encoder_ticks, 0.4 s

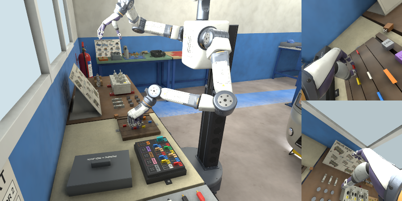R joints 99 24 -69 93 -115 99 -118, 595 -63 1261, 0 0 -100, 100 0 0, 96, tips 15 -12 123, 21 106 124, 4 106 125, -13 107 122, -28 104 102. L joints 7 43 -28 112 14 -65 46, 502 276 836, 4 0 -100, -99 -10 -4, 5, tips 15 -31 124, 17 -60 126, 7 -44 68, -10 -40 60, -21 -39 54. Torso joints 764. Base. Camera 579 1133 1352, -17 -90 -39, -98 19 0
3180,2326,1259,3101,742,3171,700,96,15,-12,123,21,106,124,4,106,125,-13,107,122,-28,104,102,2129,2543,1733,3325,2210,1304,2573,5,15,-31,124,17,-60,126,7,-44,68,-10,-40,60,-21,-39,54,764,0,0,2048

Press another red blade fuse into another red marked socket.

3180,2326,1259,3101,742,3171,700,96,15,-12,123,21,106,124,4,106,125,-13,107,122,-28,104,102,2135,2549,1738,3341,2221,1287,2571,0,17,-46,119,19,-44,120,7,-44,64,-10,-42,56,-21,-41,51,764,0,0,2048
